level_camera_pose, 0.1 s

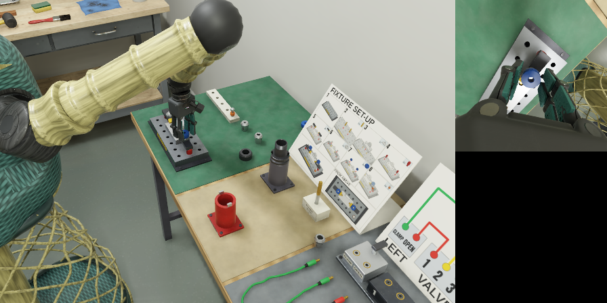R -156 943 1191, 0 100 -1, -70 -1 -72, 41. Camera 1894, 0 66 75, 100 0 0
R461736548500600499430499428041

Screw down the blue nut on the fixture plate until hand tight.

R461736548500600499468499405041
